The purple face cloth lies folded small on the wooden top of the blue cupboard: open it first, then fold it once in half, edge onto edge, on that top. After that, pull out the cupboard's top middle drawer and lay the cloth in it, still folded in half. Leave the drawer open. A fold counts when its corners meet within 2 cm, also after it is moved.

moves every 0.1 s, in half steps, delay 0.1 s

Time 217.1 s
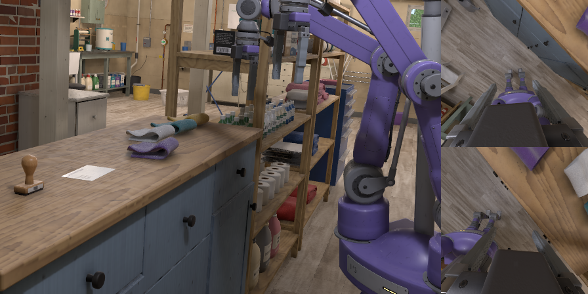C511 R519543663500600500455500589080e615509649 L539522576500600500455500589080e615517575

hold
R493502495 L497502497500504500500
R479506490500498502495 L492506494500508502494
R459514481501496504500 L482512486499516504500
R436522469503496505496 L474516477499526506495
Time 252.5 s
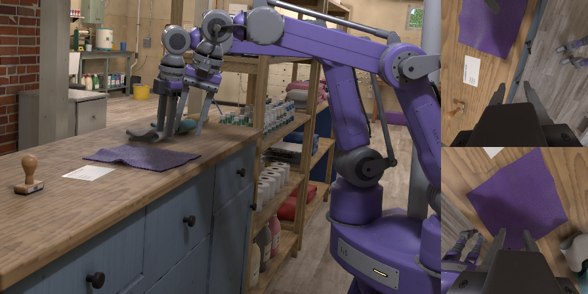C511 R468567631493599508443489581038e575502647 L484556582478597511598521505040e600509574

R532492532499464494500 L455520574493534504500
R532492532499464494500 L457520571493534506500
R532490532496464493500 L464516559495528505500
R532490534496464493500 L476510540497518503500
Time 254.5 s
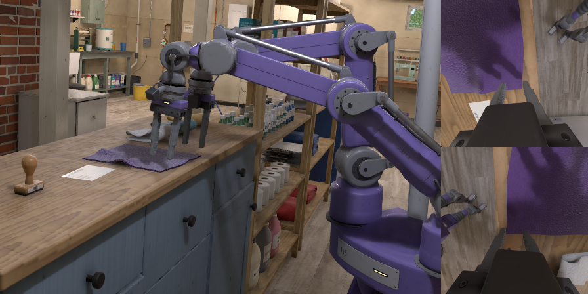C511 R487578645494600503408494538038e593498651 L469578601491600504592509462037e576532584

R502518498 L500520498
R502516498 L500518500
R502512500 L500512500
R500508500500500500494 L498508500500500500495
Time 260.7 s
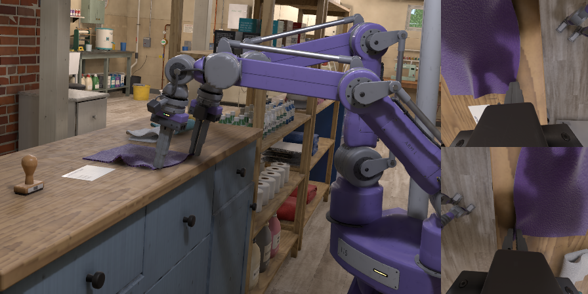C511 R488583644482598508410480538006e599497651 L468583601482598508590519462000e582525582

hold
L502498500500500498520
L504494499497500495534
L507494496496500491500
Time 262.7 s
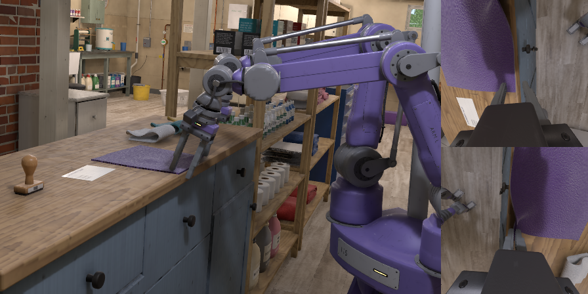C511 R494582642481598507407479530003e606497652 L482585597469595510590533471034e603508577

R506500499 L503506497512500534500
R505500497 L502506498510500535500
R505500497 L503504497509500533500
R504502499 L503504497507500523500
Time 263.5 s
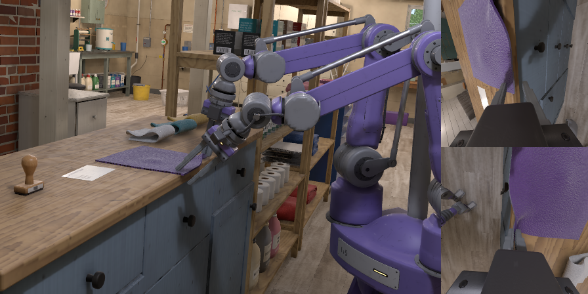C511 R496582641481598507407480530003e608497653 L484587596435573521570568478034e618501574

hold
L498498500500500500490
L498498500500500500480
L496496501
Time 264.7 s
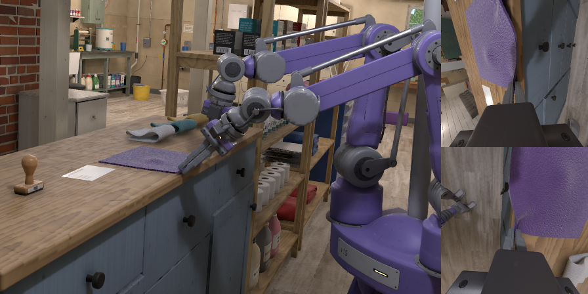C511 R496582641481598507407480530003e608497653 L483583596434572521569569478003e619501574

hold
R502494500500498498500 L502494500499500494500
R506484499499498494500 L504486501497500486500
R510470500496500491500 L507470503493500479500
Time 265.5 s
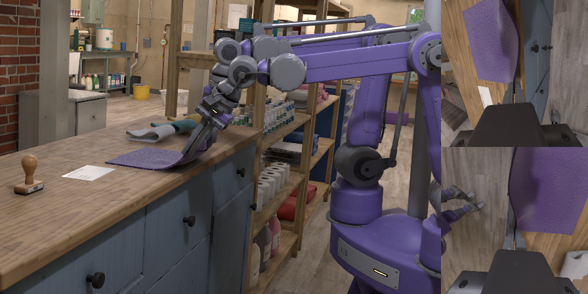C511 R499571641490599503405490530003e608497652 L485572596455588515584548473003e617501575

R513432495498500490500 L514434497488500466500
R511432495498500490500 L512434497488500466500
R506438499496500491500 L506440499488500466500
R489464505495500487500 L490464502490500476500
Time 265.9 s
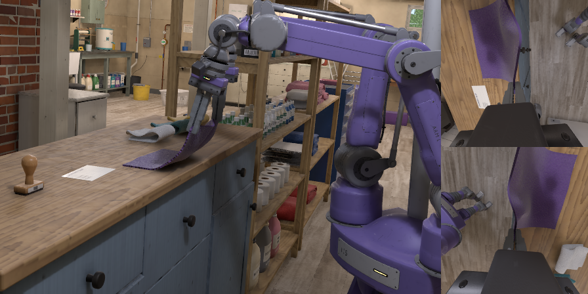C511 R502558640496600502405496530003e607497652 L487559596476597508592526471003e605506577

R472494511494500481500 L471494509491500486500
R454526515493500477500 L454526515493500497500
R446546516492500475500 L447546518495500503500
R458542514494500481500 L456542514497500505500
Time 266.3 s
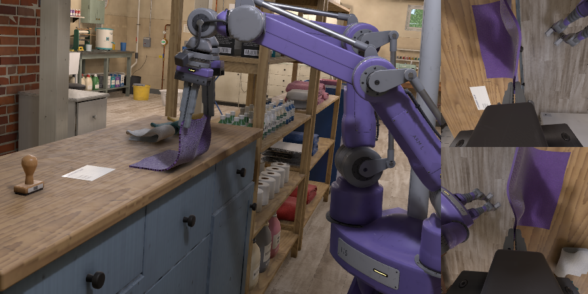C511 R495556643512599497405512530003e594497651 L481558598487599501594513470003e589517581

R474526510497500488500 L471526509499500504500
R491510504 L489510505
hold
hold
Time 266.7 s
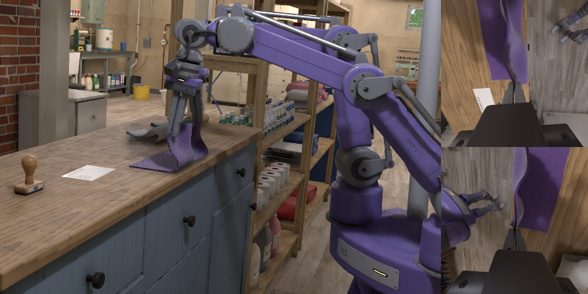C511 R490561644519598495407520530003e582500651 L475562600485599500594515470003e584522583

R500502500
hold
R500500500
hold
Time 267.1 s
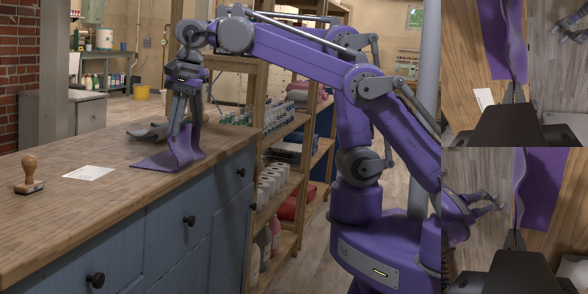C511 R490562644519598495407520530003e582500651 L475562600485599500594515470003e584522583

hold
hold
hold
hold
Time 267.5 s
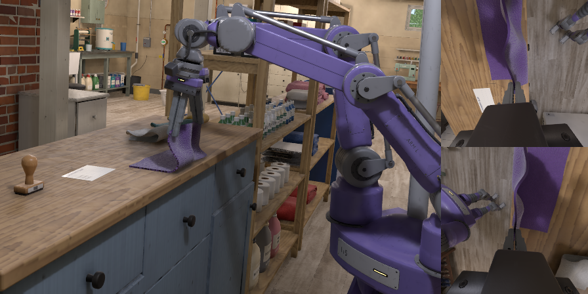C511 R490561644519598495407520530003e582500651 L476562600485599500594515470003e585522583

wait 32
R492504502497502497500 L492504502503500503500
R481510506497502495500 L480510502506502507500
R464520512498502490500 L464518504509504512500
R450528515497502488500 L452526507512504518500
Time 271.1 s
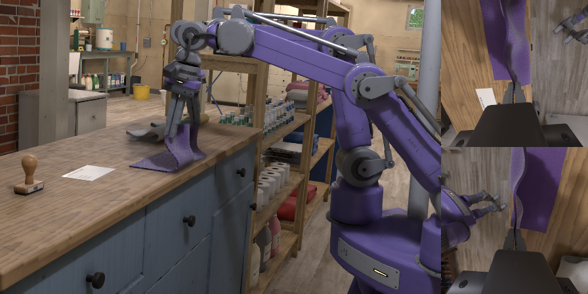C511 R487563645521597493407523530003e579501651 L473564600481598503593519469003e585522583

R444538517495504489500 L446534508513504520500
R447544518496502493500 L449540512510502518500
R455548516500500498500 L456542514507500513500
R460550515500500502500 L462542513504500509500
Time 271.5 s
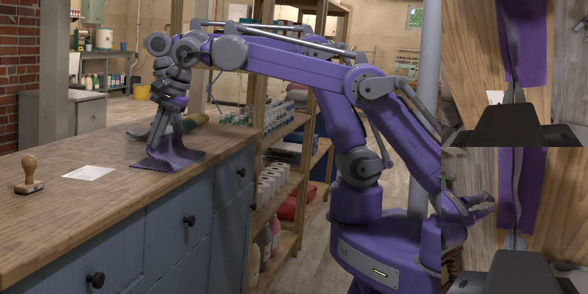C511 R477570648528596490410530531003e563507652 L463570602470595511589532469003e584522581

R470544511501500506500 L471538509
R479534507503500505500 L479532507501500504500
R487522505503500505500 L489520505
R492514502 L495512503
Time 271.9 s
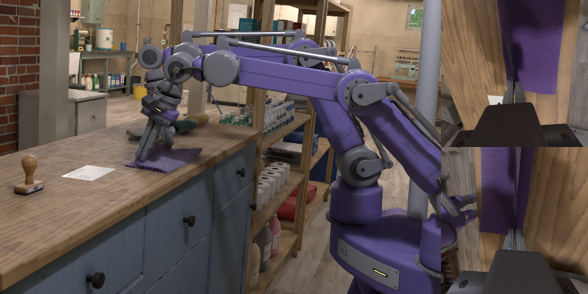C511 R470580651525596492409527532003e558511653 L456579604465593513588537470003e581526582

R496508501501502504500 L497506503
hold
R498504498500500502500
hold
R500500500500500500500
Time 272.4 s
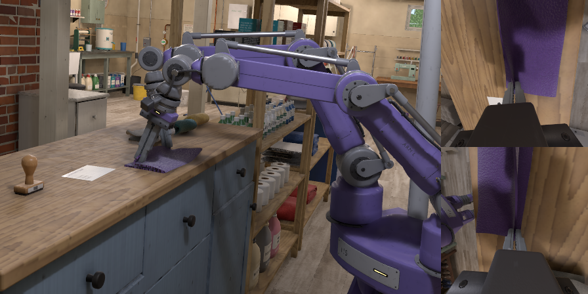C511 R469581651524597492409525532004e558511653 L456580604465593513588537470003e580526582

hold
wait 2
R498502500500500502510 L498502500500500500510
R498504498500500502504 L498502500500500500505
R498506498502500502509 L498500500500500500513
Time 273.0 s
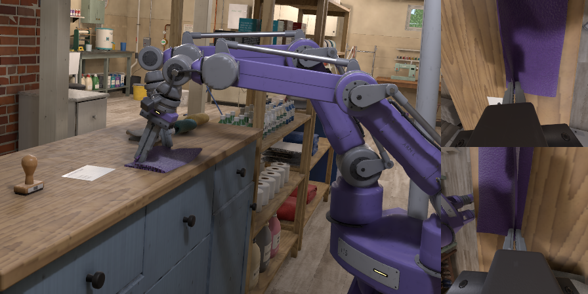C511 R469581651524597492409525532004e558511653 L455580604465593513588537470003e580526582

R498502500
R500496500500500500506 L498498500500500500508
R500494500 L498498500
R498496500500500500508 L498496500500500500508
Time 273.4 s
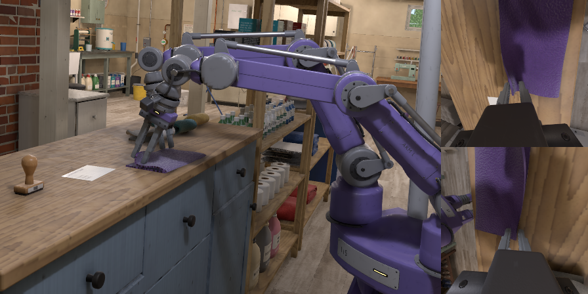C511 R469581651523597492408525532016e558511653 L455580605465593513588537470019e580527582

R496488501 L494486501498500502500
R498478500500500500507 L492472502497500505510
R512468497501500504500 L510456498498500500500
R529460491504500509506 L536444488501500494507
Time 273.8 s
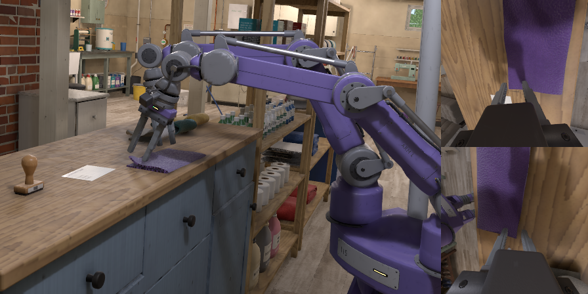C511 R468579651523597492408525532030e557511653 L454578605464593512587538470033e579528583

R553456480505500515500 L560450482505498487500
R570456472507500521505 L572464484509494484500
R575460471507500521500 L559480491513486487500
R574462473509500521500 L536492498518476490500
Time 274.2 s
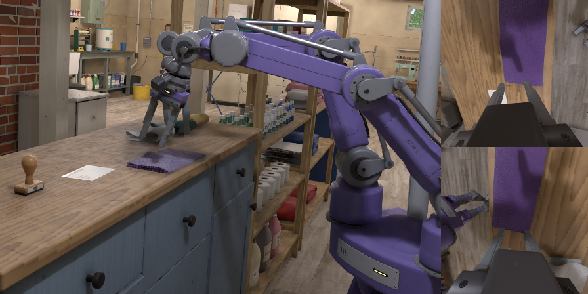C511 R476571648515599495407516533042e574502651 L463568602470594513590533471044e585521581

R557470479505500515500 L521500503521470491500
R536482488502500510500 L520502506521470493503
R517492494501500506500 L522504505521470493500
R505496497500500502503 L522504505521470493500
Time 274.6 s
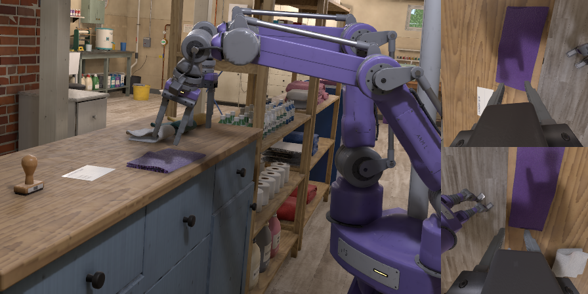C511 R491563643501600500406501533042e594497651 L472566602473594522596528496047e591515578

L522504505519470494500
R500500500 L524504505519472494500
L524504507521472493500
L524504507521470493500
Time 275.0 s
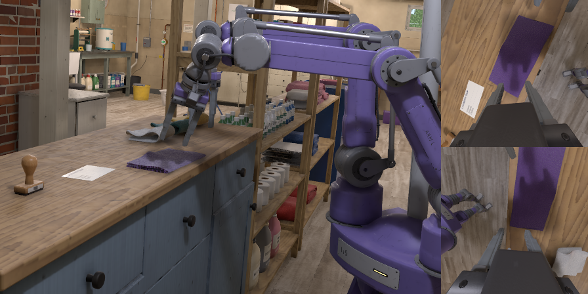C511 R492562643500600500406500533045e596497651 L477567603472591530595523521047e598510576

L524506505521470493500
L522506505521470493500
L522504505521470493500
L522504505519472494503
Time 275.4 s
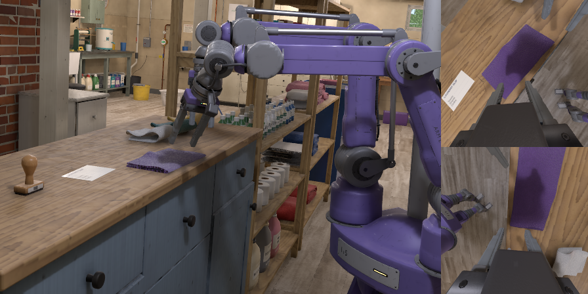C511 R492562643500600500406500533045e596497651 L482568605468587538588513545047e605506575

L522506505519472494500
L522506505521470493500
L520506506521470493500
L519506504521472493500
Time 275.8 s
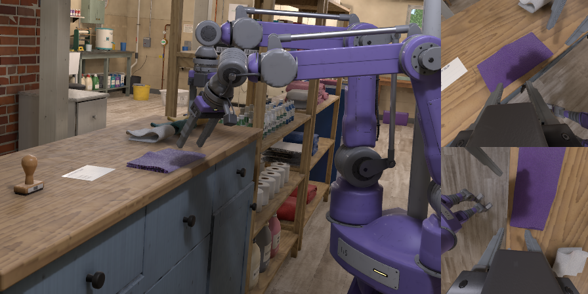C511 R492562643500600500406500533045e596497651 L486569606464583542578502563050e613503574

L517508502521470493500
L515508503521470493500
L515510503519470494500
L515510503519470494500
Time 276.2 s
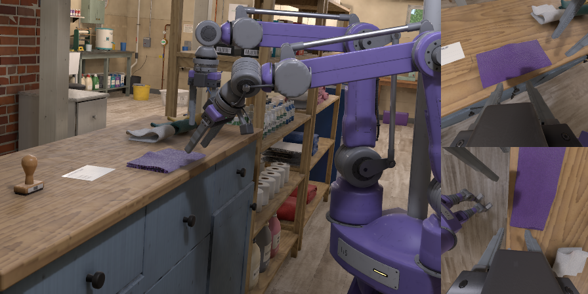C511 R492562643500600500406500533045e596497651 L490571607457577547559486579050e619501573

L513510503521472493500
L513512503521472493503
L513518503519472494500
L517528504515476495500
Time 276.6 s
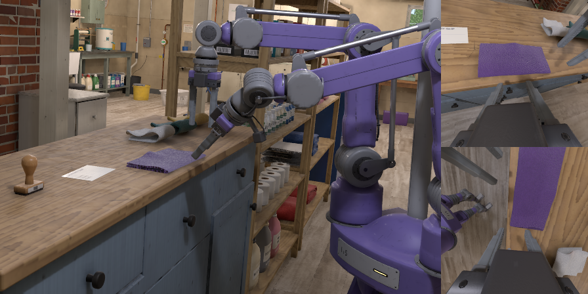C511 R492562643500600500406500533045e596497651 L493573608450572548540470587050e624499573

L519554504510484498500
L517584504504494499500
L507602505
L497606505
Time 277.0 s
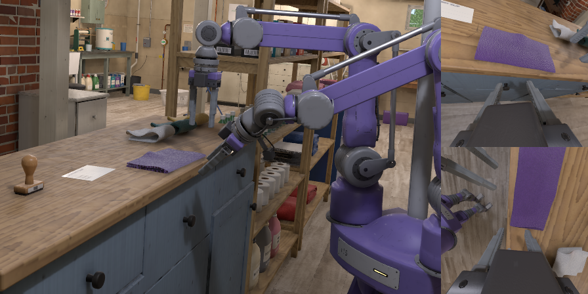C511 R492562643500600500406500533045e596497651 L497582608445569547528462588053e624499573

L493604504
L492598502
L494576501
L496550501
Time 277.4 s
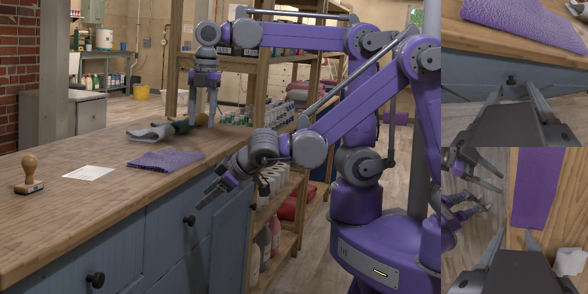C511 R492562643500600500406500533045e596497651 L496607609445569547528462588053e609505574

L498524500
hold
hold
L495510505
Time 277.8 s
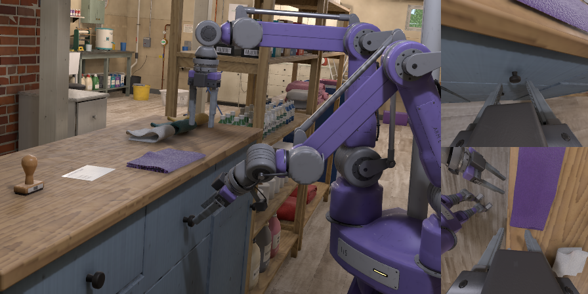C511 R492562643500600500406500533045e596497651 L495614610445569547528462588053e604507574

L488522511500500500497
L478536519
L473544525
L473540525
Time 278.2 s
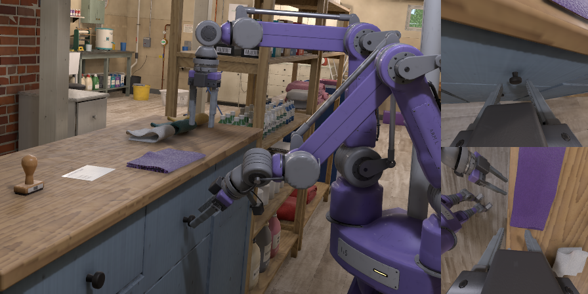C511 R492562643500600500406500533045e596497651 L494617611445569547528462588052e599510575

L478530519500500500497
R500500500 L485520514
L492512508
L497506503
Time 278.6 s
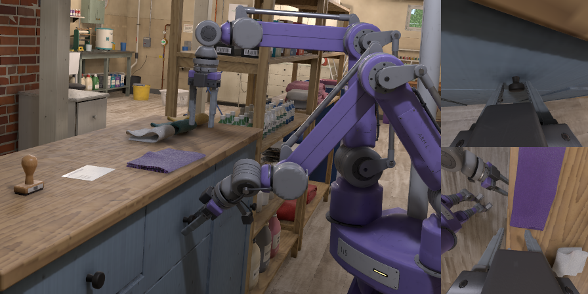C511 R492562643500600500406500533045e596497651 L488626616445569547528462588047e591515577

hold
L500500500
L500500500500500500485
hold
hold
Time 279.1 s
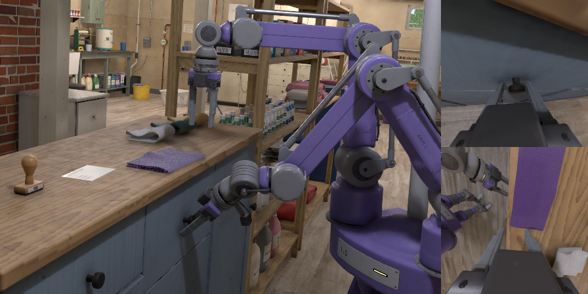C511 R492562643500600500406500533045e595497651 L487626617445569547528462588047e590516578

hold
hold
hold
L496502493500500500466
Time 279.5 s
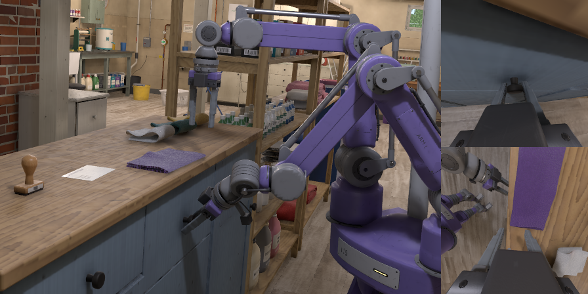C511 R492562643500600500406500533045e595497651 L488626617446569547529462588034e591516578

hold
hold
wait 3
L502504489
L509502488498498498500
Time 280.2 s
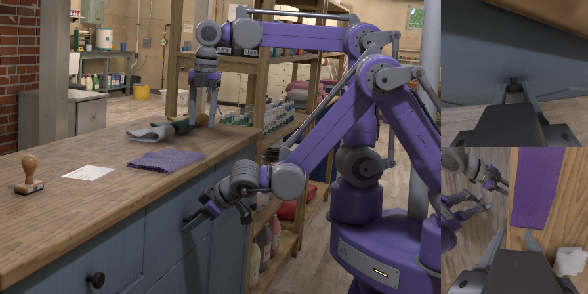C511 R492562643500600500406500533045e595497651 L488626618446569548529462588031e591516578

L525502484498496498500
L548502477
L575502469498498498500
L592500465497496497500
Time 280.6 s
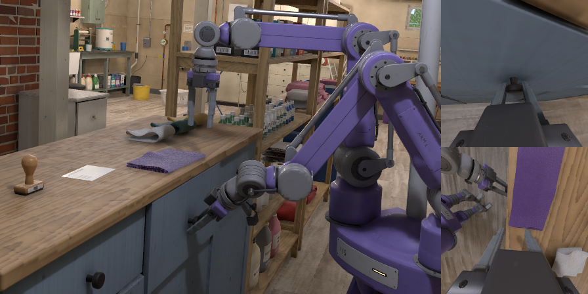C511 R491563643500600500406500533045e595497651 L491626616445569547527462588032e593514577

L595498466496494493500
L595494468
L598492470
L600490471
